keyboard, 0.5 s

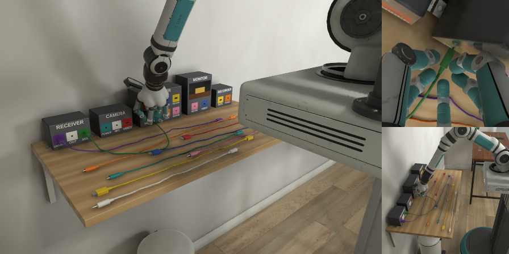R -140 364 992, -16 88 44, 95 1 32, 29, tips 0 -25 147, 15 0 143, 7 17 146, -17 18 146, -20 -7 146. Base. Camera 1336, 0 38 93, 100 -1 0

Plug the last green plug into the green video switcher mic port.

> d7 r3 s7 i5 q2 j3 x2 thumb 0 1 0 index 1 -8 2 middle 3 0 0 ring 1 -1 0
